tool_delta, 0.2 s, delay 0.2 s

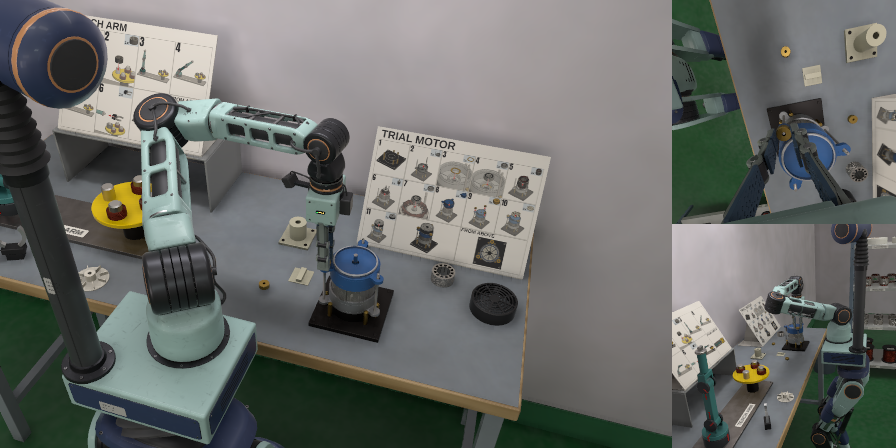R 6 882 988, 1 100 0, 21 0 98, 23. Base. Camera 1057, 2 63 78, 100 -3 0

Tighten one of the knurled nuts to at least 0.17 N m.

R500500497500500500510 B500500500
